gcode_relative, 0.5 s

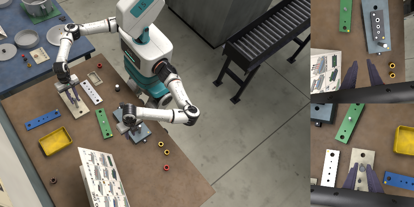R 532 -36 101, 0 25 -97, 100 2 0, 26. L 400 380 182, 0 0 -100, -100 -1 0, 29. Base. Camera 693 858 1453, -35 -38 -86, -80 59 7

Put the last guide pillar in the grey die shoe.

T1 G91 G1 X-0.1 Y0.0 Z11.9 A0.0 B0.0 C0.0 S7.8
